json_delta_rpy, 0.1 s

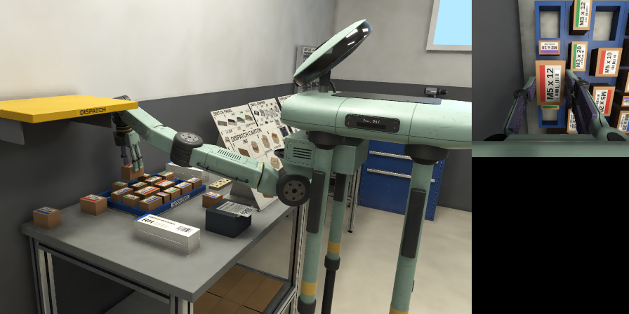R 895 22 117, 0 -20 -98, -100 1 0, 47. Base. Camera -152 1085 553, 46 -85 -26, -87 -49 4

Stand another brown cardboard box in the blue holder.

{"arm": {"position": {"x": 0.7, "y": -1.1, "z": -9.7}, "grip": 0.33}}
